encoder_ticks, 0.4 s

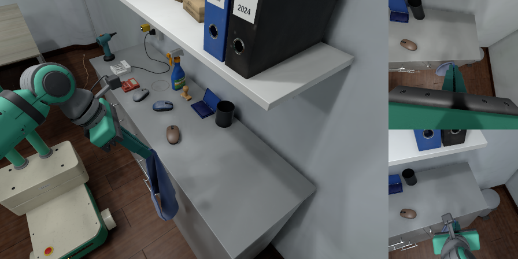R joints 9 91 -78 125 -105 81 37, 419 453 290, 21 45 -87, 97 -21 13, 3. Camera 794 354 779, -55 38 -74, 57 82 0
2149,3087,1164,3467,850,2964,2465,3

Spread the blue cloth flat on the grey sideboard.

2148,3087,1164,3467,850,2964,2468,0
